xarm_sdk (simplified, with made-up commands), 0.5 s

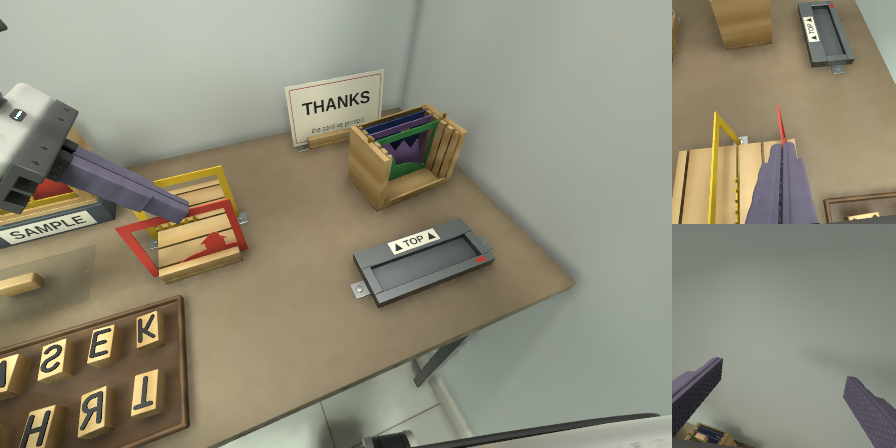R 602 -60 609, 67 64 -37, 53 -77 -36, 128. L 419 153 114, 7 -61 -79, -97 -24 10, 1. Camera 146 -10 387, 63 -8 -77, -13 -99 0
right.set_servo_cartesian([602.3, -60.1, 609.0, -136.2, -59.0, -4.6])
right.set_gripper_position(850)
left.set_servo_cartesian([419.3, 153.1, 114.3, 172.8, -37.4, -71.6])
left.set_gripper_position(4)

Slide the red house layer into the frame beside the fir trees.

right.set_servo_cartesian([602.2, -60.1, 609.1, -136.2, -59.0, -4.5])
left.set_servo_cartesian([432.7, 139.5, 201.2, 173.1, -37.0, -71.3])
left.set_gripper_position(1)
